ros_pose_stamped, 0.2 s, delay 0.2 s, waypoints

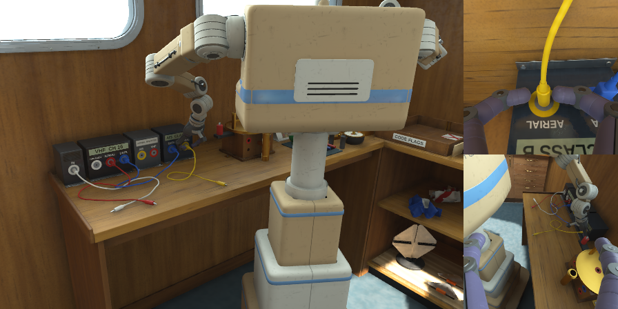R 319 -118 451, -26 86 -44, 93 34 11, 126, tips 0 -74 146, 0 74 147. L 490 355 48, 41 24 -88, -51 86 0, 22, tips 0 20 130, 0 -18 130. Base. Camera -967 342 562, 93 -11 -35, -11 -99 2
right_pose: {position: {x: 0.3188, y: -0.1181, z: 0.4510}, orientation: {x: -0.461, y: -0.711, z: -0.341, w: 0.406}}
right_gripper: {position: 0.1261}
right_thumb: {thumb_x: 0.0000, thumb_y: -0.0744, thumb_z: 0.1461}
right_index: {index_x: 0.0000, index_y: 0.0736, index_z: 0.1467}
left_pose: {position: {x: 0.4901, y: 0.3545, z: 0.0481}, orientation: {x: -0.257, y: 0.934, z: 0.064, w: 0.239}}
left_gripper: {position: 0.0217}
left_thumb: {thumb_x: 0.0000, thumb_y: 0.0200, thumb_z: 0.1303}
left_index: {index_x: 0.0000, index_y: -0.0183, index_z: 0.1304}
base: {forward: 0.0000, left: 0.0000, turn_left: 0.000}

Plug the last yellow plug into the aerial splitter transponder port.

right_pose: {position: {x: 0.3198, y: -0.1177, z: 0.4507}, orientation: {x: -0.461, y: -0.711, z: -0.341, w: 0.406}}
left_pose: {position: {x: 0.4877, y: 0.3539, z: 0.0520}, orientation: {x: -0.255, y: 0.934, z: 0.063, w: 0.241}}
left_gripper: {position: 0.0227}
left_thumb: {thumb_x: 0.0000, thumb_y: 0.0196, thumb_z: 0.1303}
left_index: {index_x: 0.0000, index_y: -0.0190, index_z: 0.1305}
base: {forward: -0.0002, left: -0.0001, turn_left: 0.000}
